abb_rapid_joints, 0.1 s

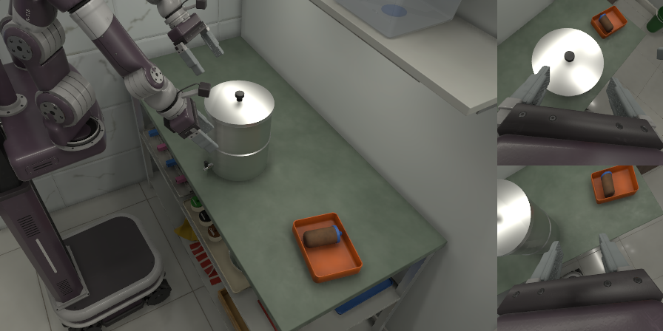R joints 49 -9 19 137 84 16 72, 322 -399 334, 54 -21 -81, -36 -93 0, 60. L joints -37 25 -3 107 -124 -19 -73, 449 -176 382, 33 -58 -74, -87 -49 0, 94. Torso joints 771. Base. Camera -35 -1073 1051, 40 55 -73, 84 -55 4
T_ROB_R: MoveAbsJ [49.3,-9.2,18.7,136.6,84.3,16.1,72.4], vmax, fine, tool0;
T_ROB_R: g_MoveTo 60.4;
T_ROB_L: MoveAbsJ [-36.5,25.3,-3.5,107.2,-124.5,-19.4,-72.5], vmax, fine, tool0;
T_ROB_L: g_MoveTo 93.7;
Set_torso [771.1];
Set_base [0.0,0.0,0.0];

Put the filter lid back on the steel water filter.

Stop;
